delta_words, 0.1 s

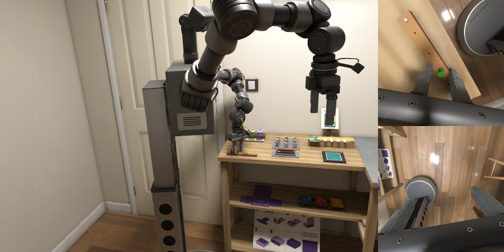R 365 277 835, 0 100 0, -5 0 -100, 110. L 237 730 1644, 0 100 0, -90 0 -44, 33. Base. Camera 1611, -3 32 95, 100 8 0

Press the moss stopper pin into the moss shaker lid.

R right 0 L down 1 B500500500
